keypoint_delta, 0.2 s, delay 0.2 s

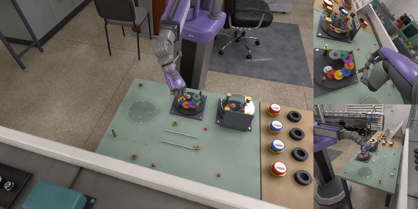R 77 729 657, 0 100 0, 55 0 -84, 0, tips 17 36 104, 20 58 104, 7 33 70, -7 29 64, -17 31 56. Base. Camera 852, -3 77 63, 100 4 0

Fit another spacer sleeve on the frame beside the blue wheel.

R500510500t502504498i501495497m500500501r500500499l500500501
